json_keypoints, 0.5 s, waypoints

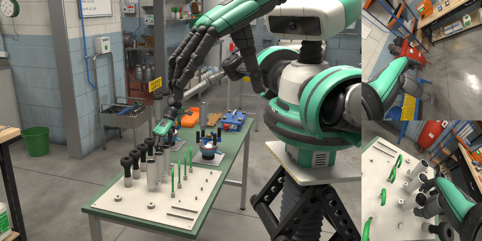R 403 -507 138, -1 0 -100, 67 74 -1, 50, tips 15 14 125, 24 79 125, 7 79 126, -10 40 66, -22 39 60. L 382 458 669, 0 1 -100, -100 0 0, 96, tips 15 12 123, 21 -106 124, 4 -106 125, -13 -107 122, -28 -104 102. Base. Camera 486 902 780, -11 -94 -34, -99 11 -1
{"right": {"points": [404.5, -506.6, 258.5, 379.5, -533.1, 138.8, 426.7, -480.9, 138.1], "thumb": [14.9, 13.9, 124.6], "index": [24.0, 79.3, 125.4], "middle": [6.8, 79.2, 125.8], "ring": [-9.9, 40.3, 66.0], "little": [-21.7, 39.4, 59.6]}, "left": {"points": [382.1, 457.2, 788.6, 323.9, 458.0, 668.7, 439.9, 457.8, 668.5], "thumb": [15.0, 12.0, 123.1], "index": [21.1, -105.7, 124.2], "middle": [4.0, -106.2, 125.3], "ring": [-12.6, -106.9, 121.5], "little": [-28.2, -104.4, 102.2]}, "base": [0.0, 0.0, 0.000]}

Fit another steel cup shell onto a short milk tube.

{"right": {"points": [404.3, -506.4, 255.5, 383.1, -529.0, 135.8, 423.3, -484.7, 135.2], "thumb": [14.9, 19.2, 124.6], "index": [23.9, 74.0, 125.4], "middle": [6.8, 72.7, 125.8], "little": [-21.3, 39.3, 59.0]}, "left": {"points": [382.0, 457.5, 788.5, 323.8, 458.2, 668.6, 439.8, 458.1, 668.4]}}
